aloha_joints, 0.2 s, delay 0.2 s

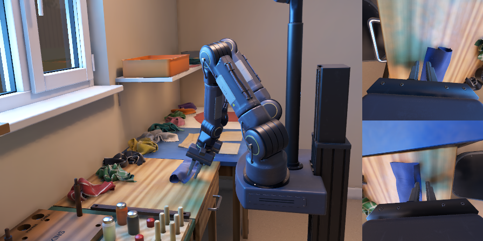R joints -3 34 -1 141 -128 25 36, 354 -186 785, 35 -1 -94, -94 0 -35, 15. L joints -47 52 -5 123 -86 26 35, 365 -24 787, 39 0 -92, 92 0 39, 18. Torso joints 468. Base. Camera 44 1354 1353, 25 -94 -23, -97 -25 -4
[-0.826, 0.905, -0.089, 2.138, -1.499, 0.448, 0.609, 0.16, -0.052, 0.586, -0.012, 2.467, -2.228, 0.439, 0.623, 0.14, 0.468, 0.000, 0.000, 0.000]

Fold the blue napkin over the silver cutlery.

[-0.698, 0.808, 0.033, 2.135, -1.191, 0.509, 0.278, 0.23, -0.319, 0.512, -0.269, 2.397, -1.419, 0.240, -0.119, 0.29, 0.468, 0.000, 0.000, 0.000]
